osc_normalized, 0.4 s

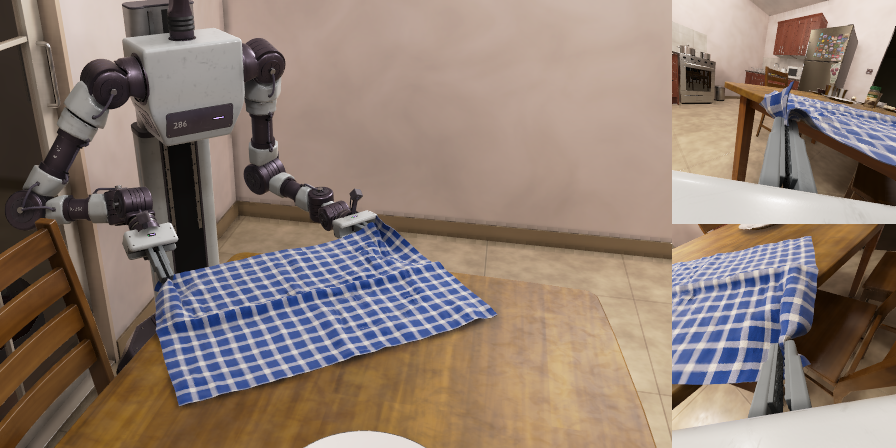R 466 -236 11, 87 0 -50, 3 -100 5, 6. L 527 282 6, 98 -5 17, -5 -100 -5, 3. Camera 1791 -636 813, -76 48 -44, 53 85 0

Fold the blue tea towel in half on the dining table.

[-0.013, 0.003, 0.033, 0.003, 0.005, 0.002, 0.40, -0.062, 0.001, -0.026, 0.017, 0.017, 0.014, 0.42]
